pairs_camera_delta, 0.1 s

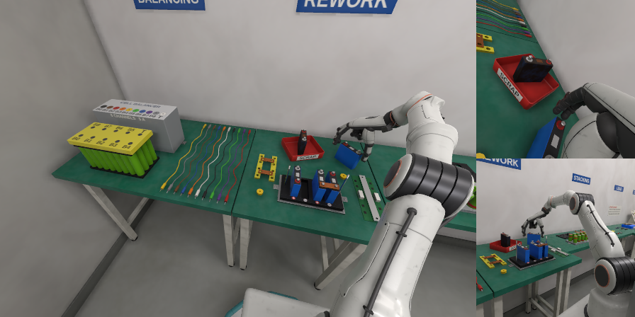R 515 -45 856, 1 74 67, -46 -59 66, 122, tips 21 -5 177, 34 138 178, 9 139 178, -14 57 94, -30 55 84. Base. Camera 626, 0 -74 -67

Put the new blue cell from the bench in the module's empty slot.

position x=+0 y=+0 z=+0 grip=-9 thumb thumb_x=+0 thumb_y=+5 thumb_z=+0 index index_x=+0 index_y=-4 index_z=+0 middle middle_x=+0 middle_y=-5 middle_z=+0 ring ring_x=+0 ring_y=+0 ring_z=+0 little little_x=+1 little_y=+0 little_z=+0
